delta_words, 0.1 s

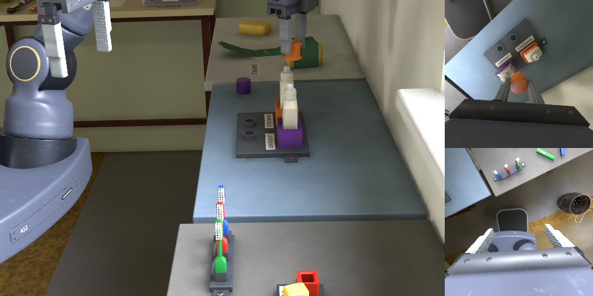R -208 284 945, 0 100 0, -36 0 -93, 110. L 128 417 1400, 0 100 0, 68 0 73, 35. Camera 625, -2 42 91, 100 4 0

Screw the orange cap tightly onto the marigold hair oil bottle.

R right 0 L left 6 down 3 away 44 ccw 8 close 3
